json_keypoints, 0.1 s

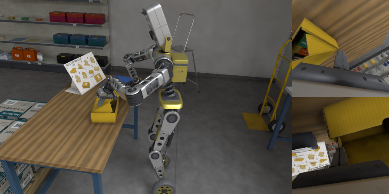R 408 -78 920, 89 0 -45, 2 100 4, 1. L 476 195 970, 50 -2 -86, 72 56 41, 0. Base. Camera 202 1471 1723, -3 -88 -48, -100 2 3
{"right": {"points": [300.9, -77.6, 974.3, 407.6, -88.4, 919.4, 408.0, -66.9, 920.2]}, "left": {"points": [415.8, 197.6, 1073.7, 483.4, 200.7, 974.1, 469.0, 189.5, 966.0]}, "base": [0.0, 0.0, 0.000]}

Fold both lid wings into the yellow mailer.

{"right": {"points": [300.9, -77.9, 973.9, 407.7, -87.8, 919.2, 408.1, -67.7, 920.1]}, "left": {"points": [464.8, 161.7, 1075.1, 517.9, 162.8, 967.1, 500.2, 156.6, 960.2]}, "base": [-0.2, 0.0, 0.000]}
